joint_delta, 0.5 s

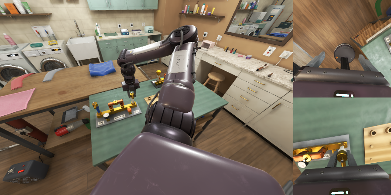R joints 3 113 -23 101 -66 19 -29, 358 -540 129, 0 0 -100, -78 -62 0, 29. L joints 145 20 -123 97 -75 49 158, 469 100 334, 0 0 -100, 0 -100 0, 110. Torso joints 739. Base. Head -70 44. Camera 82 -80 615, 24 -68 -69, -94 -34 0

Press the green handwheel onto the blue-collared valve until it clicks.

R502499497502502499501521 B500500500
